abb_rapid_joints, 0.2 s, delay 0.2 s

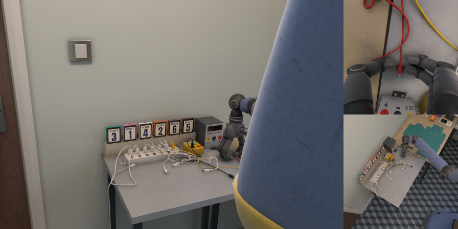R joints 24 18 40 62 -50 -93 -72, 714 -714 2, -1 1 -100, 18 98 0, 18, tips 0 -21 158, 15 19 160, -15 20 159. Torso joints 937. Base. Camera 48 349 602, 67 -67 -31, -70 -72 4
MoveAbsJ [23.8,18.4,39.6,61.8,-50.4,-92.7,-72.5], vmax, fine, tool0;
g_MoveTo 17.7;
Set_thumb [0.0,-20.7,158.1];
Set_index [15.2,19.4,159.7];
Set_middle [-15.2,19.5,159.5];
Set_torso [936.9];
Set_base [0.0,0.0,0.0];

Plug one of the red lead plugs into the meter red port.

MoveAbsJ [23.6,18.6,39.2,61.3,-50.1,-92.1,-72.4], vmax, fine, tool0;
g_MoveTo 7.6;
Set_thumb [0.0,-15.7,158.1];
Set_index [15.2,13.4,160.0];
Set_middle [-15.2,14.1,160.3];
